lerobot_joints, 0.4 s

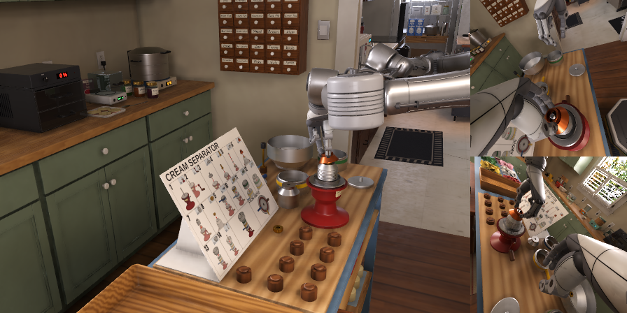R joints 44 67 -45 140 57 -69 40, 522 -188 267, 0 0 -100, 76 65 0, 30, tips 15 28 134, 26 74 135, 7 74 136, -11 43 71. L joints 73 56 -74 123 79 -58 26, 542 62 235, -20 11 -97, -48 86 20, 26, tips 15 -30 134, 26 -73 135, 7 -72 135, -11 -47 60. Torso joints 818. Base. Camera 267 1254 679, 41 -84 -35, -90 -43 -2
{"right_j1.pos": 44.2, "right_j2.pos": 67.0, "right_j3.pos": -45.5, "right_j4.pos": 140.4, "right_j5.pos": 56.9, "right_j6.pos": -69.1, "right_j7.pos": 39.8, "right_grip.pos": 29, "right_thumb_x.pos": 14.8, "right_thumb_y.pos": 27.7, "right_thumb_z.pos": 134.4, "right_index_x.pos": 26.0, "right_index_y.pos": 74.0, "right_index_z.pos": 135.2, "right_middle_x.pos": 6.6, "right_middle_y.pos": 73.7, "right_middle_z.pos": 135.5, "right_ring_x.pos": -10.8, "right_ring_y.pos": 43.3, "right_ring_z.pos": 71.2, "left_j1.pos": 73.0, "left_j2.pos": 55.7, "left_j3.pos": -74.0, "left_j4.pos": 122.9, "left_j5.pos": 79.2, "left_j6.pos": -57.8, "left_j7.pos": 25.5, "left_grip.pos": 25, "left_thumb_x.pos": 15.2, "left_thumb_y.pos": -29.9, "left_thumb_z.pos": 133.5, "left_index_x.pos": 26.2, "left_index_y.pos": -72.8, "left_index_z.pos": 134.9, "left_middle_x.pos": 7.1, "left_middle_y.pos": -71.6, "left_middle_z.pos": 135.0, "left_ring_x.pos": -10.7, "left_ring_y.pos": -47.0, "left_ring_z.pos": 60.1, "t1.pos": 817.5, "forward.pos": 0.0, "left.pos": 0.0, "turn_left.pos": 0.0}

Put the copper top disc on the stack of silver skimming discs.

{"right_j1.pos": 44.2, "right_j2.pos": 67.0, "right_j3.pos": -45.4, "right_j4.pos": 140.5, "right_j5.pos": 56.9, "right_j6.pos": -69.1, "right_j7.pos": 39.8, "right_grip.pos": 29, "right_thumb_x.pos": 14.9, "right_thumb_y.pos": 28.1, "right_thumb_z.pos": 134.5, "right_index_x.pos": 26.0, "right_index_y.pos": 74.1, "right_index_z.pos": 135.3, "right_middle_x.pos": 7.0, "right_middle_y.pos": 74.3, "right_middle_z.pos": 135.0, "right_ring_x.pos": -10.8, "right_ring_y.pos": 43.7, "right_ring_z.pos": 70.5, "left_j1.pos": 72.2, "left_j2.pos": 55.6, "left_j3.pos": -74.4, "left_j4.pos": 123.2, "left_j5.pos": 78.3, "left_j6.pos": -57.5, "left_j7.pos": 25.7, "left_grip.pos": 11, "left_thumb_x.pos": 14.3, "left_thumb_y.pos": -54.1, "left_thumb_z.pos": 125.4, "left_index_x.pos": 23.3, "left_index_y.pos": -58.6, "left_index_z.pos": 130.8, "left_middle_x.pos": 6.6, "left_middle_y.pos": -61.4, "left_middle_z.pos": 131.4, "left_ring_x.pos": -10.7, "left_ring_y.pos": -47.0, "left_ring_z.pos": 60.2, "t1.pos": 817.5, "forward.pos": 0.1, "left.pos": 0.2, "turn_left.pos": 0.0}
